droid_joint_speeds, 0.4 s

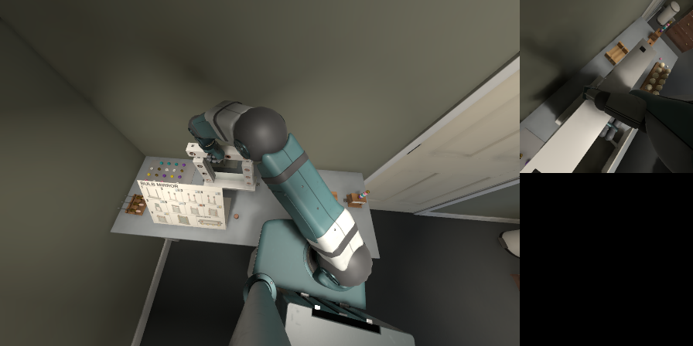R joints -57 48 83 50 141, 379 511 342, -8 59 -81, 9 -80 -59, 0, tips 82 62 84, 20 36 111, 5 40 110. Torso joints 875. Base. Head 12 62. Camera 3 188 1028, 46 10 -88, 22 -98 0

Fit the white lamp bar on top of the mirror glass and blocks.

[0.00, 0.05, -0.01, -0.04, 0.00, 1.00, 0.000, 0.000, 0.000, 0.000, 0.000, 0.000, 0.000, 0.000, 0.000, 0.000, 0.000, 0.000, 0.000, 0.00, 0.00]
